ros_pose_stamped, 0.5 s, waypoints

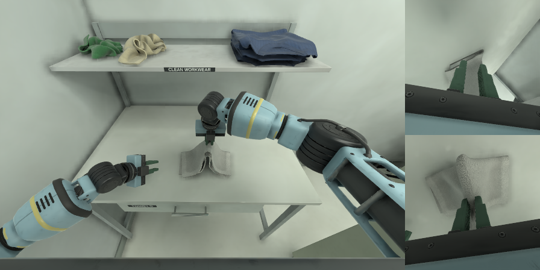R 577 -30 960, 18 0 -98, 0 -100 0, 11. L 506 205 887, 64 -42 -64, 71 0 71, 22. Base. Head 0 43. Camera 137 0 1414, 73 0 -68, 0 -100 0
right_pose: {position: {x: 0.5770, y: -0.0303, z: 0.9599}, orientation: {x: 0.996, y: -0.002, z: 0.092, w: 0.002}}
right_gripper: {position: 0.0109}
left_pose: {position: {x: 0.5056, y: 0.2053, z: 0.8873}, orientation: {x: 0.695, y: 0.580, z: 0.122, w: 0.407}}
left_gripper: {position: 0.0218}
base: {forward: 0.0000, left: 0.0000, turn_left: 0.000}
head: {pan: 0.000, tilt: 0.752}

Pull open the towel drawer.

right_pose: {position: {x: 0.5668, y: -0.0521, z: 1.0129}, orientation: {x: 0.996, y: -0.003, z: 0.092, w: 0.003}}
right_gripper: {position: 0.0064}
left_pose: {position: {x: 0.5055, y: 0.2052, z: 0.8871}, orientation: {x: 0.695, y: 0.581, z: 0.123, w: 0.406}}
